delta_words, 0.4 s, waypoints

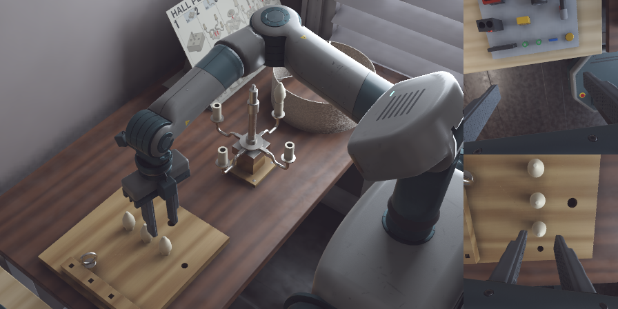R -141 1007 783, 1 100 0, 75 0 66, 42. L -323 769 314, 0 100 0, 61 0 79, 128. Base. Camera 1127, 0 71 70, 100 0 0

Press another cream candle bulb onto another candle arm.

R down 10 near 1 tipaway 0 L right 0 B500500500
